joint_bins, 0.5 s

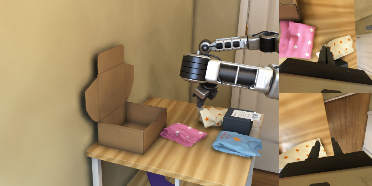R joints 94 17 -106 48 -76 82 12, 597 -162 104, 0 0 -100, 31 -95 -1, 38. L joints 103 41 -111 119 68 -54 87, 456 82 120, 41 -27 -87, -6 -96 27, 2. Torso joints 360. Base. Camera -257 1237 652, 64 -69 -34, -74 -68 0

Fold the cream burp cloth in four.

128 125 128 129 127 127 131 87 127 131 127 129 127 128 131 4 127 128 128 128
